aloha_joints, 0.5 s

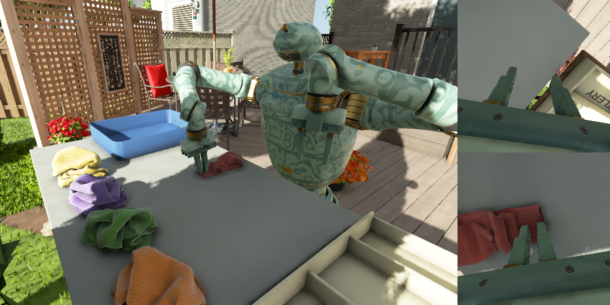R joints 127 19 -115 93 -92 89 -51, 531 -75 821, -13 0 -99, 99 0 -13, 12. L joints 135 65 -90 120 160 -131 127, 444 288 972, 0 0 -100, -35 94 0, 50. Torso joints 152. Base. Camera 975 620 1232, -58 -72 -39, -78 62 1
[2.352, 1.126, -1.573, 2.103, 2.793, -2.288, 2.218, 0.46, 2.210, 0.333, -2.002, 1.619, -1.603, 1.549, -0.892, 0.11, 0.152, 0.000, 0.000, 0.000]

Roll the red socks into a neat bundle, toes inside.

[2.351, 1.127, -1.573, 2.102, 2.793, -2.288, 2.217, 0.46, 2.293, 0.376, -1.981, 1.774, -1.676, 1.504, -0.742, 0.38, 0.152, 0.000, 0.000, 0.000]
